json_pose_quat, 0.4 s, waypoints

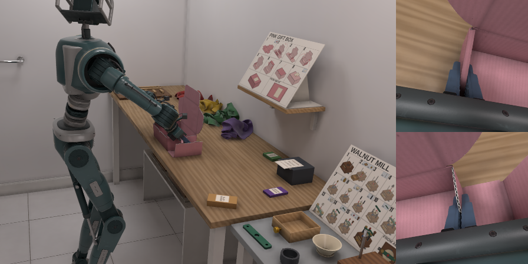R 491 -112 836, 70 1 -71, 1 -100 -1, 2. L 476 114 848, 62 -1 -79, -1 -100 1, 8. Base. Camera -277 -1862 1586, 40 85 -34, 91 -40 6
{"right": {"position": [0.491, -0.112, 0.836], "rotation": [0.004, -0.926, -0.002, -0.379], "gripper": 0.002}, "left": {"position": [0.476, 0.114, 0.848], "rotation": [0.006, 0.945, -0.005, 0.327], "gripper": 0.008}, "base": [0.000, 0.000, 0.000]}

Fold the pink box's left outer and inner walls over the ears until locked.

{"right": {"position": [0.490, -0.112, 0.831], "rotation": [0.006, -0.922, -0.001, -0.387], "gripper": 0.000}, "left": {"position": [0.473, 0.120, 0.818], "rotation": [0.010, 0.948, -0.005, 0.319]}}
